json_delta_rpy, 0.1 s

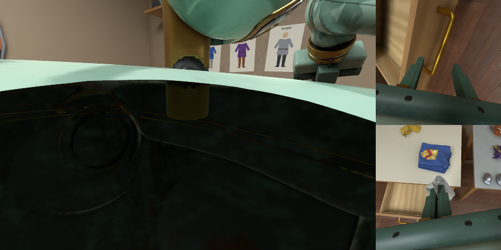R 493 -54 1266, 70 10 -71, 25 -96 12, 2. L 336 202 759, 68 1 -74, -73 -9 -67, 51. Base. Camera -52 -105 1320, 72 63 -29, 65 -76 -1

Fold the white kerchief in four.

{"right": {"grip": 0.03}, "left": {"position": {"x": -0.5, "y": 1.5, "z": 6.4}, "rotation": {"roll": -1.2, "pitch": 2.9, "yaw": 1.4}, "grip": 0.50}}
